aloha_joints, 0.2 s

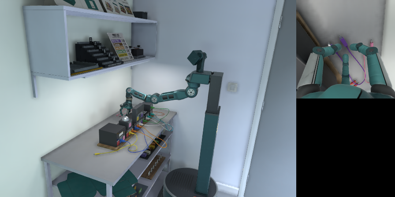R joints -4 65 41 33 -112 59, 689 96 883, 30 2 -96, 63 -76 18, 27, tips 0 -22 153, 19 11 152, -19 11 152. Torso joints 556. Base. Camera -208 1836 1671, 34 -89 -30, -93 -36 4
[-0.066, 1.136, 0.711, 0.582, -1.947, 1.033, 0.18, 0.000, -0.022, 0.153, 0.019, 0.011, 0.152, -0.019, 0.011, 0.152, 0.556, 0.000, 0.000, 0.000]

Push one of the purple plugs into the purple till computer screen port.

[-0.117, 1.143, 0.654, 0.492, -1.888, 1.021, 0.19, 0.000, -0.023, 0.153, 0.019, 0.011, 0.152, -0.019, 0.011, 0.152, 0.556, 0.000, 0.000, 0.000]
